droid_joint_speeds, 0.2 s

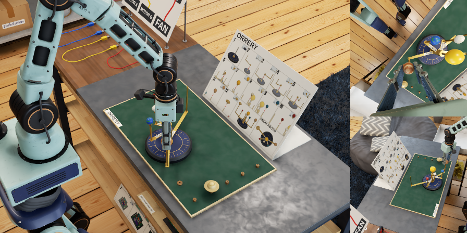R joints 0 15 -27 126 12 40 0, 371 -148 181, 2 1 -100, 58 82 2, 32. Torso joints 410. Base. Camera -186 -1033 1242, 41 61 -68, 84 -55 1

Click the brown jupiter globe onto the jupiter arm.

[0.00, 0.00, 0.00, 0.00, 0.00, 0.00, 0.00, 0.65, 0.000, 0.000, 0.000, 0.00]
